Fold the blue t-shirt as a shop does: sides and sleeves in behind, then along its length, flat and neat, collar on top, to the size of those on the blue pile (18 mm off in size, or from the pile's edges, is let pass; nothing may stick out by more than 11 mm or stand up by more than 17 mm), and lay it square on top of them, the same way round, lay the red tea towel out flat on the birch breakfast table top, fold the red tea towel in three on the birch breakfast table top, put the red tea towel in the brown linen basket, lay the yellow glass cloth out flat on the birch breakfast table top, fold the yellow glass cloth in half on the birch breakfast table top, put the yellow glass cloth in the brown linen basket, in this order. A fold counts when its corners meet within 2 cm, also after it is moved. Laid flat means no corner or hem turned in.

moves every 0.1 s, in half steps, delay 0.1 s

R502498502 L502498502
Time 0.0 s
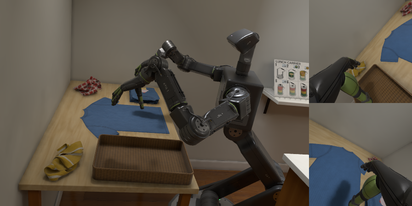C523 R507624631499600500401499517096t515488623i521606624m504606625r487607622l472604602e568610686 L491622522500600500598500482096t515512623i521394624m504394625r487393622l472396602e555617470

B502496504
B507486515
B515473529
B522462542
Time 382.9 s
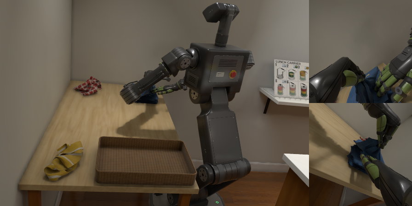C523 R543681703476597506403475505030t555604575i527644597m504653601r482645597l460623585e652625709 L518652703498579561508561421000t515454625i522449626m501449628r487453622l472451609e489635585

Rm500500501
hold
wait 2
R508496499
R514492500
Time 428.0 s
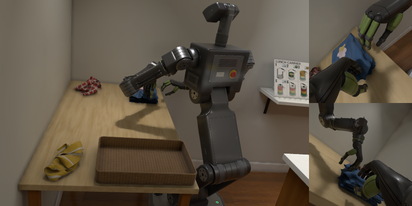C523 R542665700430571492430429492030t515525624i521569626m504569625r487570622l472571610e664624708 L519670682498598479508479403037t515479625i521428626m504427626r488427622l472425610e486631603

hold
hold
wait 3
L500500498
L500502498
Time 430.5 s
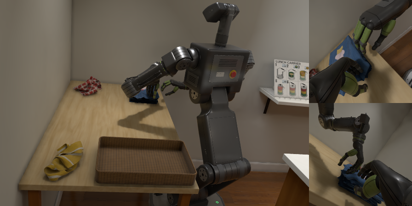C523 R542665700430571492430429492030t515525624i521569626m504569625r487570622l472571610e664624708 L525670683498598479508479403037t515479625i521428626m504427626r488427622l472425610e488633606

L481430495508498501500
L465430493514496500500
L450436491518496499500e466460461
L442442490518496499500e467456452
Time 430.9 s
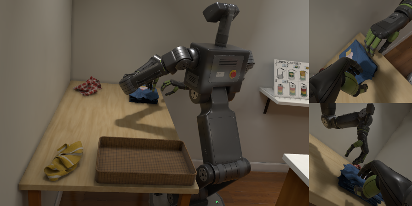C523 R542665700430571492430429492030t515525624i521569626m504569625r487570622l472571610e664624708 L520656683498599485510485402037t515479625i521428626m504427626r488427622l472425610e484628604

L440446491518494499500e472458449
L438448491516494502500e476458447
L436452491516494502500
L434454492516494502500
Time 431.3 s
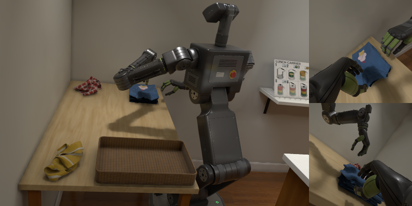C523 R542665700430571492430429492030t515525624i521569626m504569625r487570622l472571610e664624708 L509646682499600496514497401037t515479625i521428626m504427626r488427622l472425610e477619593

L434458492514494502500
L440466491512494502500
L448474493510496501500
L461482496508498501500
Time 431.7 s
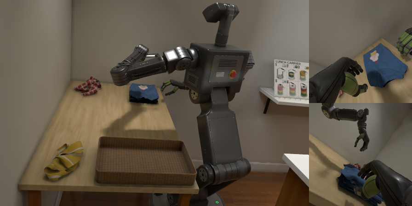C523 R542665700430571492430429492030t515525624i521569626m504569625r487570622l472571610e664624708 L494637680498600508518508402037t515479625i521428626m504427626r488427622l472425610e474609582

L473488496506498501500
L488492498504498501500
hold
hold
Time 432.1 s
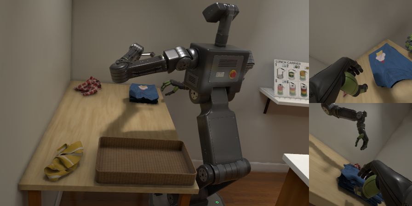C523 R542665700430571492430429492030t515525624i521569626m504569625r487570622l472571610e664624708 L486634680497599513520514403037t515479625i521428626m504427626r488427622l472425610e474605577

L504498497
Rt500493500i500507500m500507500r500507500l500507500
R506494501498500502500t500482500i500518500m500519500r501515500l500518499
R511490504499502504500t500479501i500521500m500519501r501516500
R516486510501502506500m500515500r500513500l501512499
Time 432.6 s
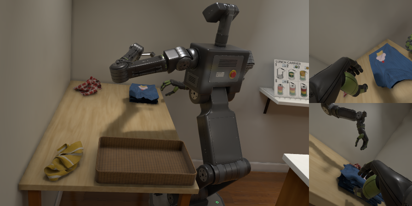C523 R542665700430571492430429492036t515522624i521572626m504572625r487573622l472574610e664624709 L486634680497599514520514403037t515479625i521428626m504427626r488427622l472425610e474604577

R518482512501504506500r500509499
R520480513499504508500
R520482511499504508500l500502499
R518482512499504508500r500501500
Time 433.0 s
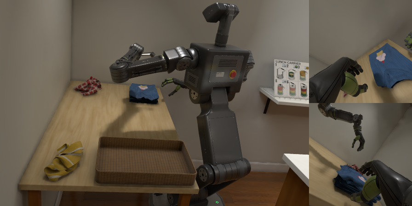C523 R545662703426567494433426494073t515503625i521591626m504591625r488590622l473590609e668623707 L486634680497599514520514403037t515479625i521428626m504427626r488427622l472425610e474604577

R518482512499504506500
R518482510499504506500l499503499
R515484508499504506500
R511488506
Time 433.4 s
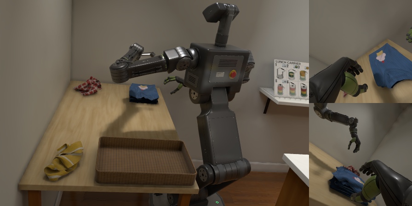C523 R548659705423564495436423496074t515502625i521591626m504591625r488591621l473589609e672623706 L486634680497599513520514403037t515479625i521428626m504427626r488427622l472425610e474604577

R509492505500500502500
R504496501500500502500
R502498500
hold
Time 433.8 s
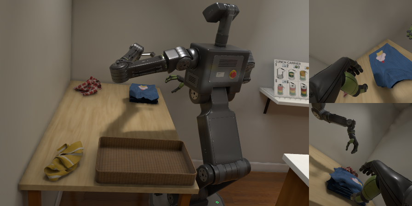C523 R550656707421562496438421497074t515502625i521591626m504591625r488591622l473591609e674623706 L486634680497599513520514403037t515479625i521428626m504427626r488427622l472425610e474604577

hold
L483500494500494500500t500505500i500495500m500495500r500495500l500495500
L462502489502488502500t500507500i500492500m500492500r500493500l500492500
L439506483504482501500r500493500
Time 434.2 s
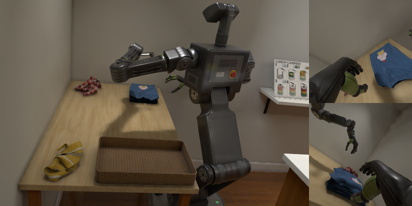C523 R550656707421561496439421497074t515502625i521591626m504591625r488591622l473591609e674623706 L483634679496599513523514404041t515481625i521425626m504425626r488424622l472423610e474604576

L424512479506478501500
L418514480507476503500
L418516482507476503500
L419520484507476503500
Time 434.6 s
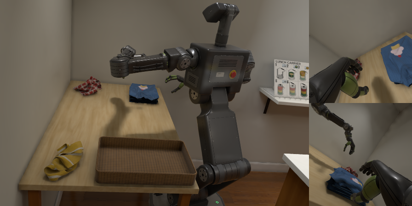C523 R550656706421561496439421497074t515502625i521591626m504591625r488591622l473591609e674623706 L467637676493598517538518409052t515486625i521420625m504419626r488419622l472417610e474596569

L419522484507478503500
L419524486505478505500
L419526488505478505500
L422530489505478503500
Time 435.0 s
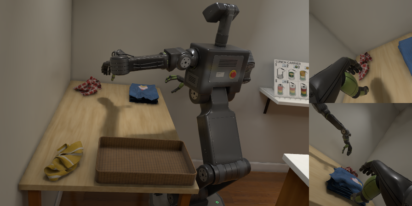C523 R550656707421561496439421497074t515502625i521591626m504591625r488591622l473591609e674623706 L448643673488597519552523418052t515486625i521420625m504419626r488419622l472417610e474593567

L424534489505480503500
L426540491505480505500
L428542492505480505500
L439538495505484505500
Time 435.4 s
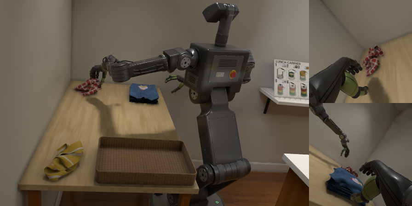C523 R550656707421561496439421497074t515502625i521591626m504591625r488591622l473591609e674623706 L431651671483596520563527427052t515486625i521420625m504419626r488419622l472417610e475602569

L449532497503486506500
L463524497503490504500
L475516498503494504500
L488506498500496502500
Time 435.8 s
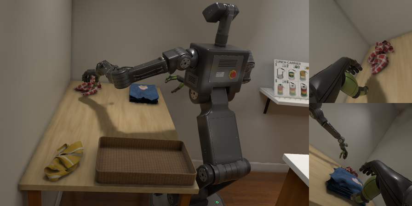C523 R550656707421562496439421497074t515502625i521591626m504591625r488591622l473591609e674623705 L420658671478595521569530434052t515486625i521420625m504419626r488419622l472417610e477611573

hold
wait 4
L504496499
hold
L504496499
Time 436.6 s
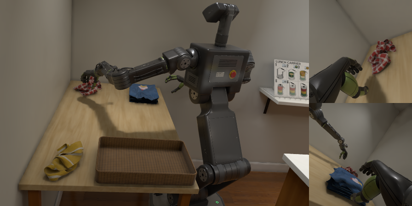C523 R550656707421561496439421497074t515502625i521591626m504591625r488591622l473591609e674623705 L419659671478595520569530435052t515486625i521420625m504419626r488419622l472417610e477612574

hold
hold
L499500506500498498500t500494500i500505500m500506500r500505500l500504500
L494504513497494496500
L489510524495490495500i500505500r500505500
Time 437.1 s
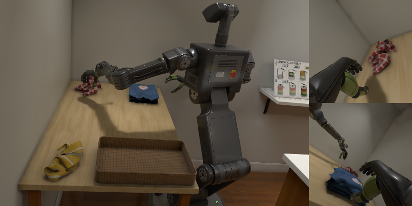C523 R550656707421561496439421497074t515502625i521591626m504591625r488591622l473591609e674623706 L419659671478595520569530435052t515486625i521420625m504419626r488419622l472417610e477613575

L486514530493490493500t500495499i500501500m500501500r500503500l500503500
L487518534493490491500t500500499i500502500m500501500
L485522533493488491500
L485526533495490493500t500502500
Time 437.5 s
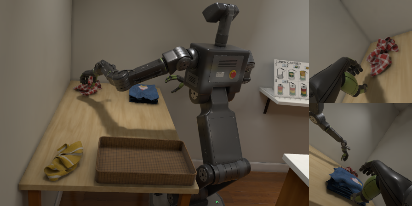C523 R550656707421562496439421497074t515502625i521591626m504591625r488591622l473591609e674623706 L416663677482597514576523439039t515479624i521425626m504425626r488425622l472423610e477618586

L486526530495492497500
L488528530498496498500
L488530528498498500500
L489534524
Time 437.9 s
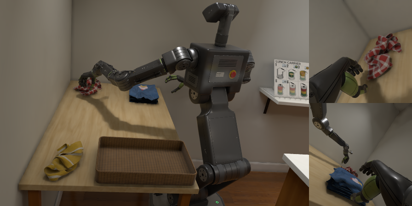C523 R550656707421561496439421497074t515502625i521591626m504591625r488591622l473591609e674623705 L413669684486599510580517443040t515481624i521426626m504426626r488425622l472423610e479622599

L491536520
L494534511
L500532502
L502524500
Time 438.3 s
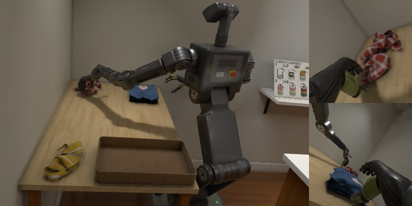C523 R550656707421561496439421497074t515502625i521591626m504591625r488591622l473591609e674623705 L410676688486599509580517443040t515481624i521426626m504426626r488425622l472423610e481624608

L502514498
L502504500
hold
hold
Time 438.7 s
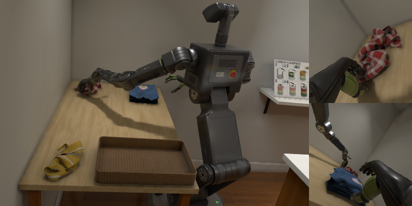C523 R550656707421561496439421497074t515502625i521591626m504591625r488591622l473591609e674623705 L410682688486599509580517443040t515481624i521426626m504426626r488425622l472423610e482625610

hold
L502496498t500496500i500505500m500506500r500505500l500504500
L501496494
L499498494t500496500i500506500m500506500r500505500
L499498494t500496500i500506500m500506500r500506500l500505500
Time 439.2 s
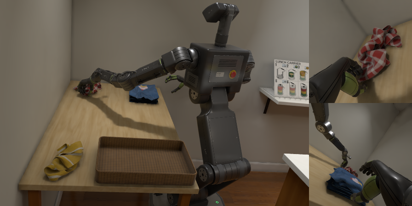C523 R550656707421561496439421497074t515502625i521591626m504591625r488591622l473591609e674623705 L410682688486599509580517443032t515478624i521430626m504431626r488430622l472427610e482625609

Li500506500m500506500r500505500
Lt500496500i500506500m500506500r500506500l500505500
Lt500496500i500506500m500506500r500506500l500506500
L504498499t500496500i500506500m500506500r500506500l500506500
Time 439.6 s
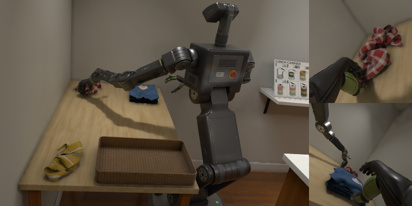C523 R550656707421561496439421497074t515502625i521591626m504591625r488591622l473591609e674623705 L410682688486599509580517443022t515474624i521437626m504438626r488436622l472432610e482625609

Lt500496500i500506500m500506500r500506500l501506500
L502498500t500496500i500506500m500506500r500506500l501506500
Lt500496500i500506500m500506500r500506500l500506500
Lt500495500i500506499m500506499r500506500l500506500
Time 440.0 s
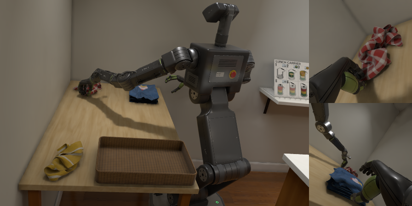C523 R550656707421561496439421497074t515502625i521591626m504591625r488591622l473591609e674623705 L410682688486599509580517443011t515470624i521444626m504444626r488442622l473438610e482625609

Lt500495500i500507499m500506499r500506500l500506500
Lt500495500i500506499m500506500r500506500l500506500
Lt500495500r500505499l500506499
Lt500494500l500505499
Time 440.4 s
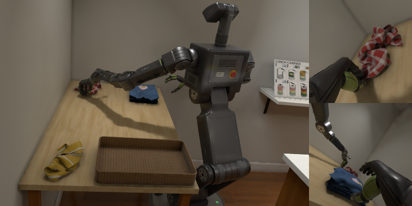C523 R550656707421561496439421497074t515502625i521591626m504591625r488591622l473591609e674623705 L409682688486599509580517443000t515465625i521450626m504451626r488450622l472447610e482625609

Lt500492499
Lt500492497i500504498m501503498r500501500
Lt502480492i499511495m501506496
Lt503469486i498517492m501509494
